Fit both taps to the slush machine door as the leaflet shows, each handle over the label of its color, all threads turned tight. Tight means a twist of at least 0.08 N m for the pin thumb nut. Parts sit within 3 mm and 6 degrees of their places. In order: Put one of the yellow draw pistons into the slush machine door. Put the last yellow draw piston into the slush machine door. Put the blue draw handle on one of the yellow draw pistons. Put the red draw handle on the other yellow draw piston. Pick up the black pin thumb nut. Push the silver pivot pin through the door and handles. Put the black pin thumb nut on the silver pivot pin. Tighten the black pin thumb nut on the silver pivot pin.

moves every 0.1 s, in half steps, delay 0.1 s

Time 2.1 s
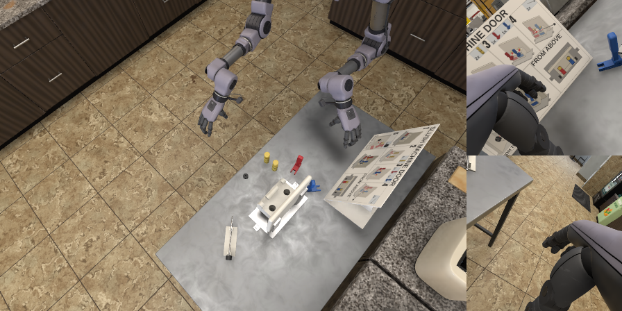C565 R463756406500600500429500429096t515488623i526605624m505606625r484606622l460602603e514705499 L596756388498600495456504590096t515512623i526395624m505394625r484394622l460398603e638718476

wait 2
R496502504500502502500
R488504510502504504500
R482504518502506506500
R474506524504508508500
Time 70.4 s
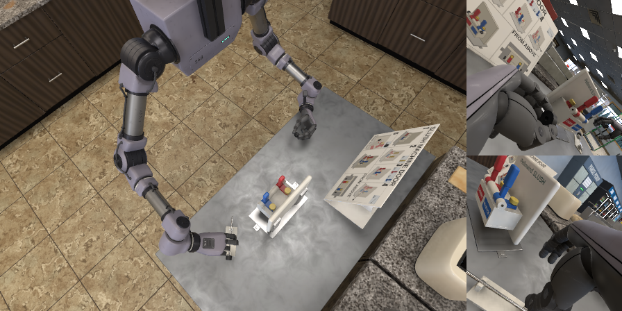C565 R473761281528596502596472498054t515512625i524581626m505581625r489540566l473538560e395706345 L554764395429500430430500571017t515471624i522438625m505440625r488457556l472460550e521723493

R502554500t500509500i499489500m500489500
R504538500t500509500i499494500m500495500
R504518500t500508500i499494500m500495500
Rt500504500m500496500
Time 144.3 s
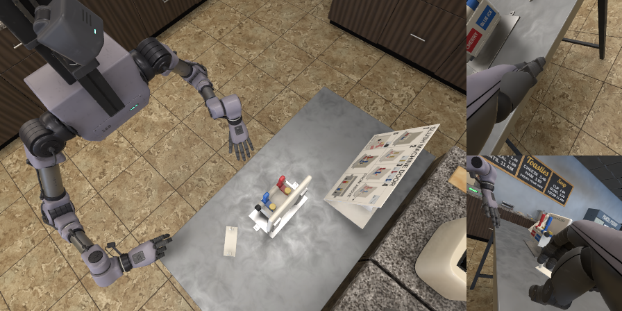C565 R410764282542581541582447521034t515522625i523571626m505572626r489540566l473538559e310742308 L483776399491594532474467591029t556396574i530357597m505347602r480355598l456378585e439744470

R402520469504512546500 L500492512514508508500
R406520471504512546500 L502494508510506506500
R414518473502510544500
R426516477502508538500
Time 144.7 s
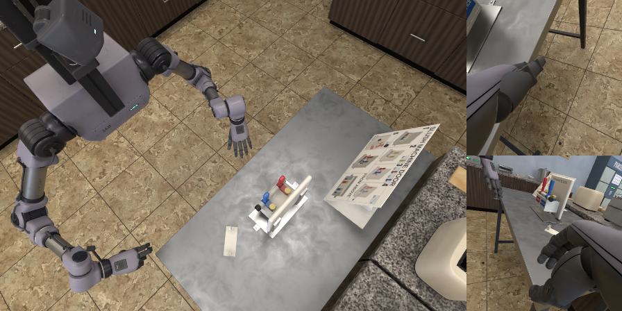C565 R388769276516590540597478511034t515522625i523571626m505572626r489540566l473538559e294729302 L482774403487589544482455587029t556396574i530357597m505347602r480355598l456378585e443745466

R438514481502508530500 L500500500
R452512486502506524500
R466506490500504516500
R482504494500502510500
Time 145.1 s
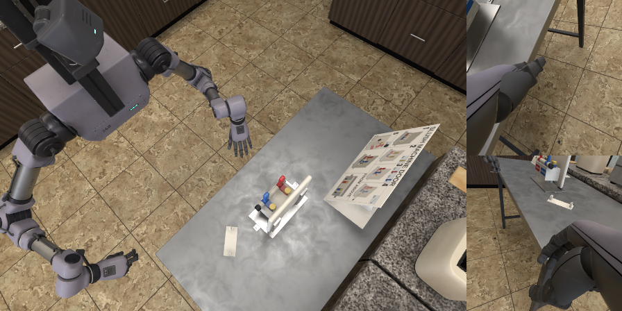C565 R372772271495591542600503505034t515522625i523571626m505572626r489540566l473538559e287719298 L482774403487589544483454587029t556396574i530357597m505347602r480355598l456378585e443745466

R492502496
hold
hold
hold
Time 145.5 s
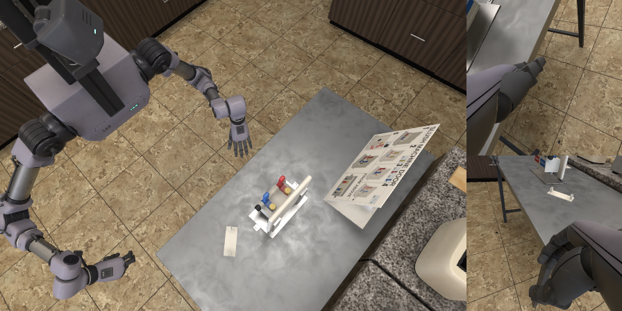C565 R370772270493591541600506504034t515522625i523571626m505572626r489540566l473538559e287719298 L482774403487589544483454587029t556396574i530357597m505347602r480355598l456378585e443745466

Lt503502502i500502502m500500501
Lt518518511i499510510m500507506r501509508l500501502
Lt521547530i498520518m500522517r505546523l504517513
Lt501575544i497527521m500533520r508590506l513560515
Lt459591541i497526517m500538516r508591467l517581485
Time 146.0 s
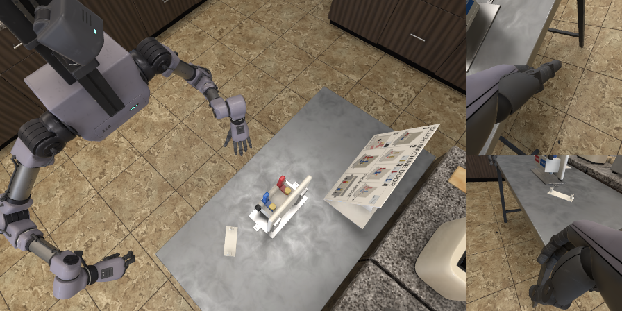C565 R370772270493591541600506504034t515522625i523571626m505572626r489540566l473538559e287719298 L482774403487589544483454587042t576422592i529370610m505360613r483382616l458387594e443745466

Lt444574523m500527508r504559449l513564461
Lt456544506i499511505r501519462l505528460
Lt480521497r500503487
Lt489508497r500500494l500500494
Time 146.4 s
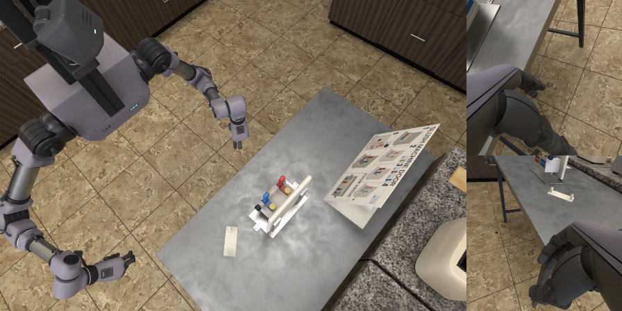C565 R370772270493591541600506504034t515522625i523571626m505572626r489540566l473538559e287719298 L482774403487589544483454587096t523506625i526393624m505393625r489460570l473463563e443745466

R500508512498500500500t500498500i500502500m500502500 L500492500t493497500i500504501m500504500
R498522530494498498500 L500476500t495491501i499507501m500508500
R498540554488496496500 L500464502t498488501i499509501m500510500
R495558576482494496500 L500458502t500488500i499510500m500511500
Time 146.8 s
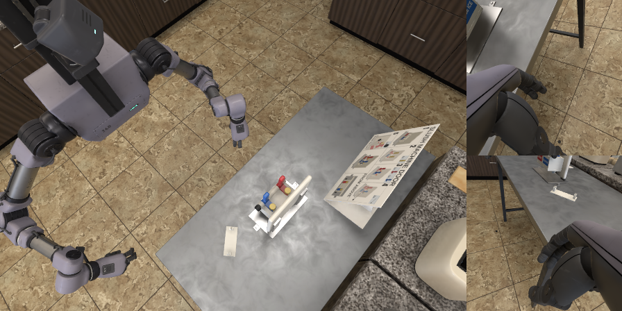C565 R370777276493593537600505505038t515521625i523573626m505573626r489540566l473538559e284720302 L482769403487589544483454587087t515502625i525401625m505400625r489460566l473463560e447742468

R495572588480492496500 L500458502t500489500i499510500m500511500
R499580588480492494500 L500464502t500489500i499510500m500511500
R501586580482494494500 L500476500t500489500i499511500m500511500
R503590574482496496500 L500490498t500489500i499511500m500511500
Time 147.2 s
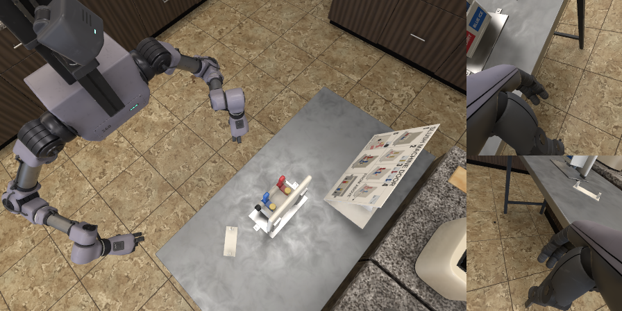C565 R370792292495597524600503510038t515521625i523573626m505574626r489540566l473538559e282729318 L482762403487589544483454587064t515491625i524412625m505412625r489460566l473463560e454737472

R505598566484496498500 L500498498t500496500i499511500m500511500
R508600558486494498500 Lt500498500i500505500m500505500
R512604548488494496500 Lt500498500i500505500m500505500
R514610542490496498500 Lt500497500
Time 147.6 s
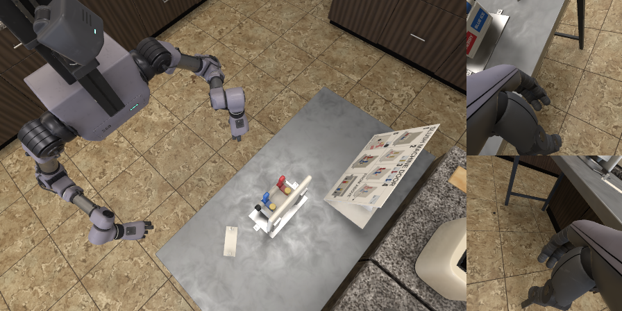C565 R372818307498599512599501513038t515521625i523573626m505574626r489540566l473538559e297747352 L482761403487589544483454587045t515484625i523423626m505423625r489460566l473463560e455735472

R516608536490498498500 Lt500499500m500501500
R518608536490498498500 Lt500494499i500504499m500504499r500500498l500500499
R516606536492498498500 Lt500499500i500501500m500501500r500501500l500499500
R514606534492498498500 Li500499500r500500501l500499500
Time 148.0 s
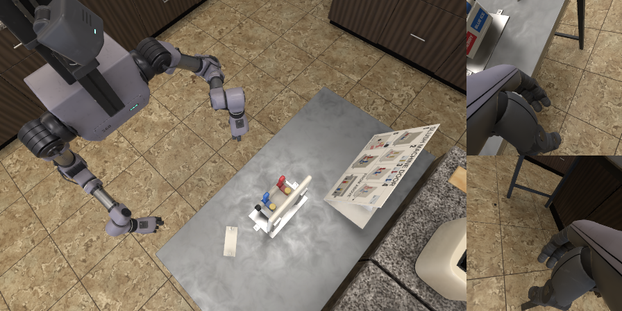C565 R375839314499600507599500515038t515521625i523573626m505574626r489540566l473538559e308752360 L482761403487589544483454587038t515480624i523427625m505426625r489460565l473463559e455735472

R512596530492498498500 Lr500500501l500500501
R512584526492498500500 Li500499500m500499500
R510564520494498500500
R506544514496498500500
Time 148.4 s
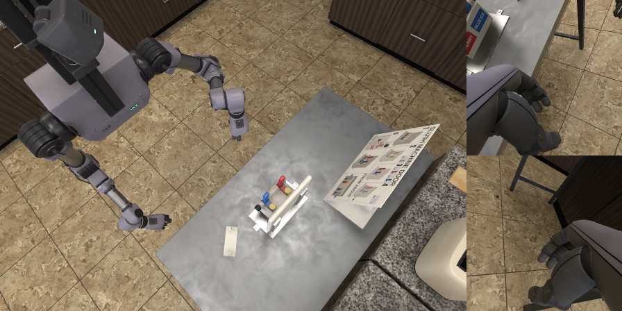C565 R378859320500600502599500517038t515521625i523573626m505574626r489540566l473538559e320755361 L482761403487589544483454587040t515481625i523426625m505426625r489460566l473462560e455735472

R502524506
R500510504498500500500
hold
hold
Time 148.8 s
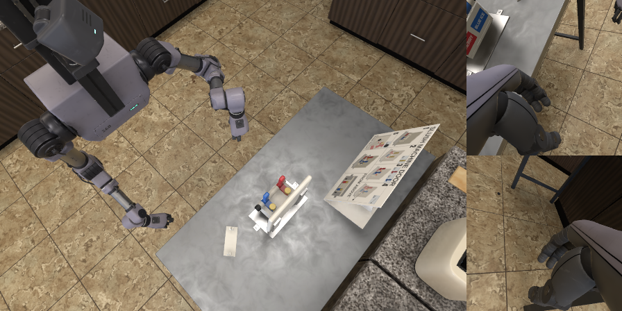C565 R378864322500600500598500517038t515521625i523573626m505574626r489540566l473538559e324756359 L482761403487589544483454587040t515481625i523426625m505426625r489460566l473462560e455735472

hold
B500502500
B501505500
B501510500
B501516500
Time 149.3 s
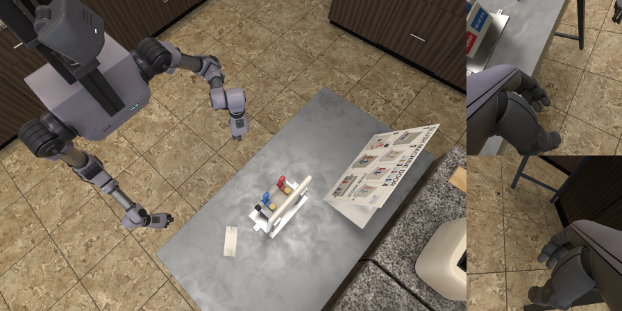C565 R379864322500600500598500517038t515521625i523573626m505574626r489540566l473538559e325756360 L483761403487589544483454587040t515481625i523426625m505426625r489460566l473462560e456735473

B502521500
B503527501
L502498500 B503532501
B503536500
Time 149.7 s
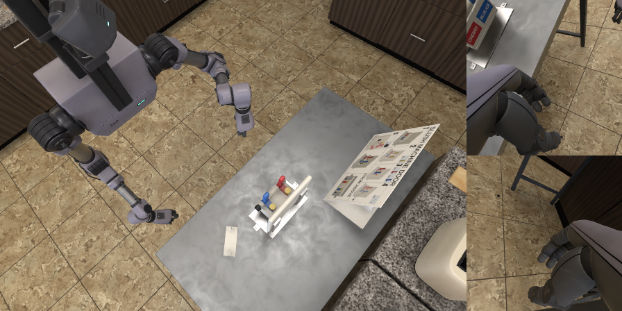C565 R386864328500600500598500517038t515521625i523573626m505574626r489540566l473538559e332756366 L490761409487589544483454587040t515481625i523426625m505426625r489460566l473462560e463735479

B504541500
B504544501
B505550501
B505553501
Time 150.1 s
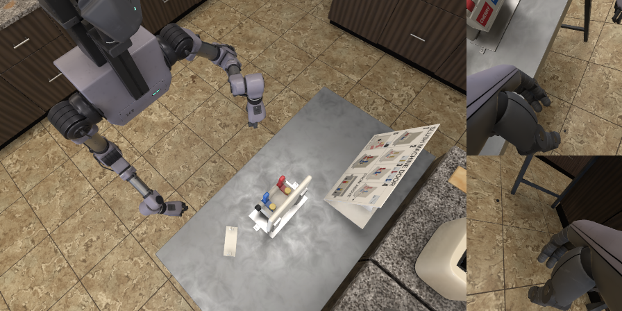C565 R399864339500600500598500518038t515521625i523573626m505574626r489540566l473538559e345756377 L503761420487589544482454587040t515481625i523426625m505426625r489460566l473462560e476735490

B505557501
B506559501
B506563501
B506566501
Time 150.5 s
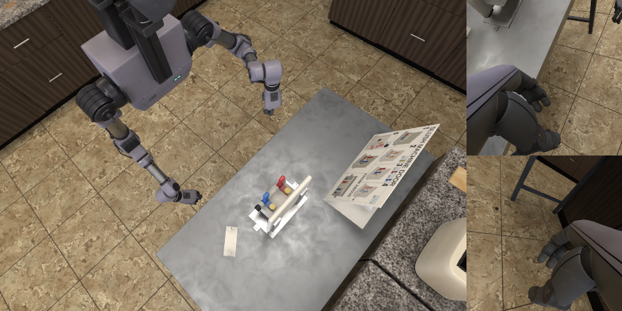C565 R418864355500600500598500518038t515521625i523573626m505574626r489540566l473538559e364756393 L522761437486589544482454587040t515481625i523426625m505426625r489460566l473462560e495735506

B506568501
B507571501
B507573501
B507573501
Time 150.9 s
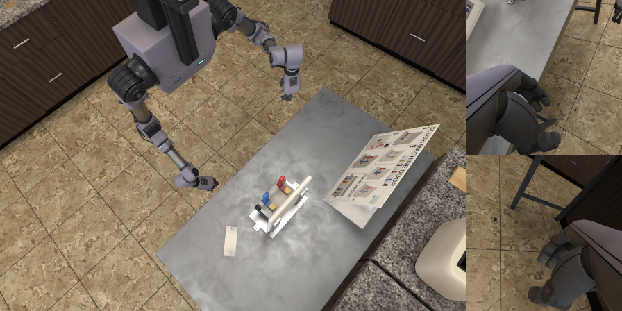C565 R442864374500600500598500518038t515521625i523573626m505574626r489540566l473538559e387756411 L545761456486589544482454587040t515481625i523426625m505426625r489460566l473462560e518735525

B507573501
B507573501
B507575501
B507574501
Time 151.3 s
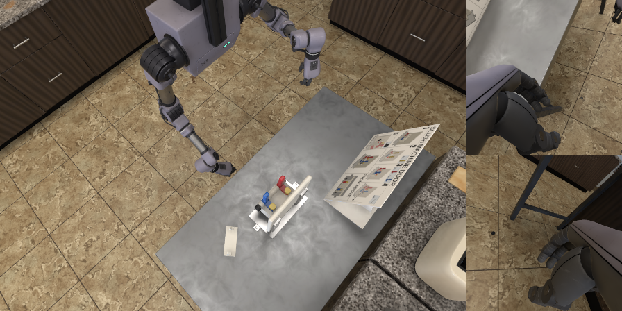C565 R466864395500600500598500518038t515521625i523573626m505574626r489540566l473538559e412756432 L570761477486589544482454587040t515481625i523426625m505426625r489460566l473462560e542735546

B507571501
B507570501
B506570501
B506567501
